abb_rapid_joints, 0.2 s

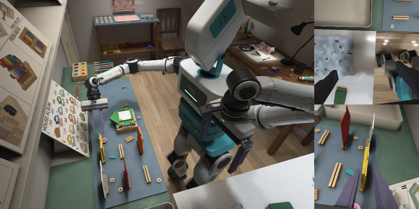R joints 72 45 -67 76 -67 67 -59, 587 -140 151, 16 72 -67, 98 -18 4, 30. L joints 12 135 20 107 -36 102 -153, 287 334 403, 0 0 -100, 0 -100 0, 128. Torso joints 387. Base. Camera 634 570 912, -36 -67 -65, -89 45 3
T_ROB_R: MoveAbsJ [71.7,45.3,-66.8,76.5,-66.8,66.5,-58.8], vmax, fine, tool0;
T_ROB_R: g_MoveTo 30.2;
T_ROB_L: MoveAbsJ [11.9,135.2,20.0,107.4,-36.1,101.6,-153.2], vmax, fine, tool0;
T_ROB_L: g_MoveTo 128.0;
Set_torso [386.9];
Set_base [0.0,0.0,0.0];

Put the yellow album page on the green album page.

T_ROB_R: g_MoveTo 0.2;
